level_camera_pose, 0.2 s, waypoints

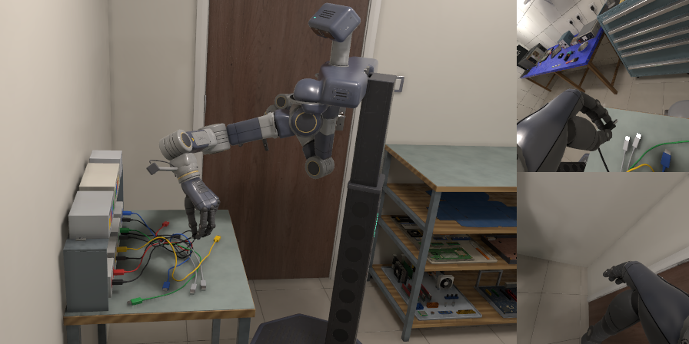R 33 700 2128, 0 100 0, -95 0 30, 96, tips 15 -12 123, 21 106 124, 4 106 125, -13 107 122, -28 104 102. L -111 653 1230, -2 100 -4, -77 1 63, 6, tips 15 -38 125, 24 -60 126, 5 -58 126, -10 -43 56, -22 -42 51. Base. Camera 834, 3 36 93, 100 -8 0
R508675782500600500405500530096t500500500i500500500m500500500r500500500l500500500 L472663557498600496423501563006t500500500i500500500m500500500r500500500l500500500 B500500500

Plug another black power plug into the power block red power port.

L468660559498600496434502575000t504472488i497512495m500513494r500500501
